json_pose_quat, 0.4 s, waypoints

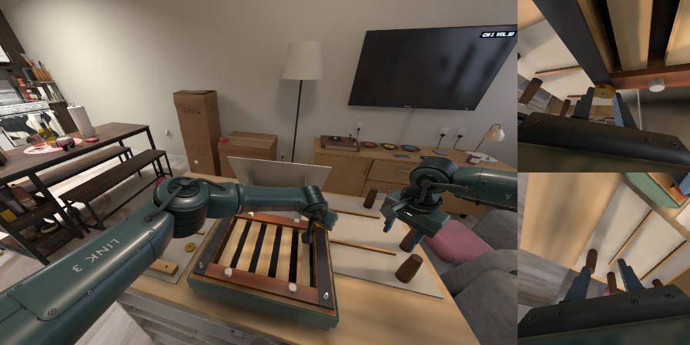R 438 -382 191, 7 -14 -99, 86 51 -1, 50. L 547 -210 124, 42 -39 -82, 68 73 0, 34. Base. Camera 119 1 583, 86 1 -52, 1 -100 0
{"right": {"position": [0.438, -0.382, 0.191], "rotation": [0.066, 0.493, 0.867, -0.041], "gripper": 0.050}, "left": {"position": [0.547, -0.210, 0.124], "rotation": [0.277, 0.348, 0.889, -0.110], "gripper": 0.034}, "base": [0.000, 0.000, 0.000]}

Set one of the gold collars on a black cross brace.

{"right": {"gripper": 0.051}, "left": {"position": [0.546, -0.210, 0.120], "rotation": [0.276, 0.343, 0.892, -0.104], "gripper": 0.045}, "base": [0.000, 0.000, 0.001]}
